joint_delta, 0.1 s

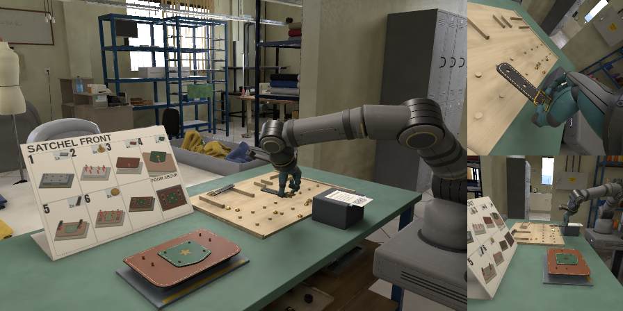R joints -88 48 -64 81 8 89 116, 404 234 99, 6 0 -100, 3 -100 0, 15, tips 14 19 91, 14 57 92, 5 37 53. Torso joints 505. Base. Camera -171 996 450, 70 -67 -24, -69 -72 -1

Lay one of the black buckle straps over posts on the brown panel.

R500501500499500501500485t501508497i501489495m500500500 B500542500
